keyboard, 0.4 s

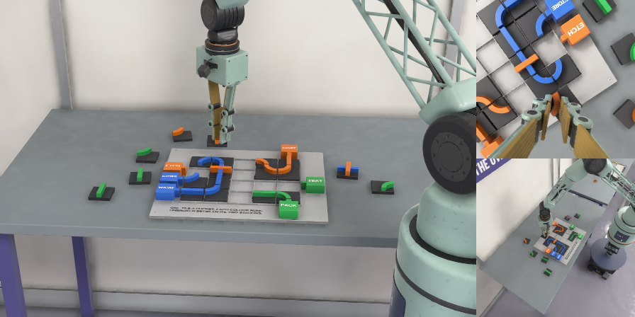R -47 839 1810, -2 100 2, -70 -3 72, 16. Base. Camera 926, 0 45 89, 100 0 0

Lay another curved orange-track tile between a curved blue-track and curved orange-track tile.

> d64 f8 s48 e3 x16
